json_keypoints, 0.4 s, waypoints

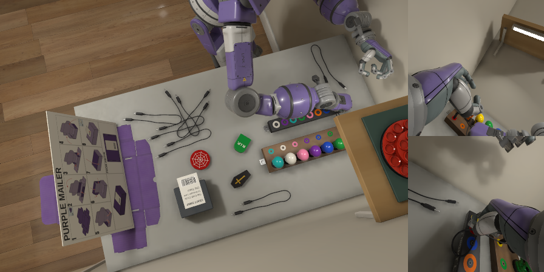R 519 -131 40, 7 6 -100, 77 63 9, 0, tips 35 65 102, 20 42 64, 6 40 64, -10 38 59. L 547 -68 225, 25 -93 -27, -94 -16 -31, 11, tips 18 -29 106, 18 -65 108, 6 -43 74, -10 -40 66. Base. Camera 295 -754 1181, -12 20 -97, 83 55 1
{"right": {"points": [510.4, -138.2, 159.9, 511.5, -137.8, 39.5, 526.9, -125.1, 41.4], "thumb": [34.8, 65.1, 102.1], "index": [20.5, 41.6, 63.6], "middle": [5.6, 39.8, 63.9], "ring": [-9.7, 38.1, 58.5]}, "left": {"points": [516.7, 43.0, 257.5, 532.5, -70.9, 219.8, 561.1, -66.0, 229.2], "thumb": [17.7, -28.8, 106.3], "index": [17.5, -65.3, 108.2], "middle": [6.2, -43.4, 74.1], "ring": [-10.0, -40.2, 65.7]}, "base": [0.0, 0.0, 0.000]}

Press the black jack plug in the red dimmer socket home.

{"right": {"points": [508.8, -136.6, 142.7, 508.9, -136.7, 22.3, 524.3, -124.1, 24.0], "thumb": [34.8, 65.2, 102.0], "index": [20.4, 42.6, 63.6], "middle": [5.5, 40.8, 64.0], "ring": [-9.6, 38.1, 58.4]}, "left": {"points": [516.8, 43.2, 257.6, 532.7, -70.6, 220.0, 561.1, -65.7, 229.3], "thumb": [17.7, -29.0, 106.2], "index": [17.6, -65.0, 108.2], "middle": [6.3, -43.7, 73.4]}, "base": [-0.2, -0.1, 0.000]}
